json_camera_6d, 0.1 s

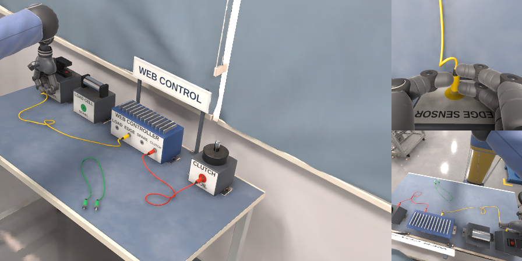R -666 -173 2123, -13 84 52, -75 -43 50, 4, tips 0 -16 158, 15 7 161, -15 12 159. Camera 1925, 13 -84 -52
{"arm": {"position": [-0.666, -0.173, 2.123], "rotation": [-0.651, 0.323, -0.687, -0.747, -0.433, 0.505], "gripper": 0.004, "thumb": [0.000, -0.016, 0.158], "index": [0.015, 0.007, 0.161], "middle": [-0.015, 0.012, 0.159]}}

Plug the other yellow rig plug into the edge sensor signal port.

{"arm": {"position": [-0.663, -0.176, 2.127], "rotation": [-0.650, 0.325, -0.687, -0.748, -0.432, 0.503], "gripper": 0.000, "thumb": [0.000, -0.003, 0.151], "index": [0.015, -0.005, 0.154], "middle": [-0.015, 0.004, 0.155]}}
